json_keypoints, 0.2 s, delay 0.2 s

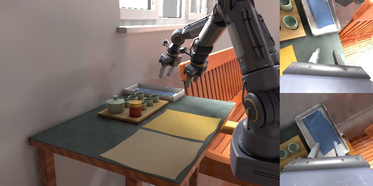R 600 -281 122, 37 -16 -91, -41 -91 0, 48. L 425 -199 119, 32 -45 -83, -38 -87 32, 45. Base. Camera 31 1024 411, 47 -84 -27, -87 -49 0
{"right": {"points": [555.2, -261.5, 231.8, 613.7, -250.1, 122.2, 585.9, -312.0, 122.0]}, "left": {"points": [386.5, -145.5, 218.6, 412.5, -227.5, 128.9, 437.4, -171.0, 108.1]}, "base": [0.0, 0.0, 0.000]}

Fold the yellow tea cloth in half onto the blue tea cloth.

{"right": {"points": [517.3, -233.8, 227.9, 574.1, -233.2, 116.9, 533.7, -287.7, 116.6]}, "left": {"points": [377.7, -93.9, 217.7, 386.5, -174.7, 123.0, 425.7, -121.7, 106.0]}}
